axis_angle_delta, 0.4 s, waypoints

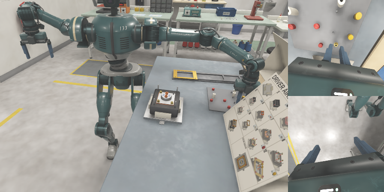R 250 -379 235, 0 0 -100, -18 98 0, 110. L 366 699 48, 1 -1 -100, 22 97 -1, 22. Base. Camera 1163 213 604, -83 -3 -56, -4 100 1

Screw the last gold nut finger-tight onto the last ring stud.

right position: 0.0 0.0 0.0
left position: 0.1 0.0 -2.4; rotation: -0.05 -0.06 1.00 0.5
base: 0.0 0.0 0.0
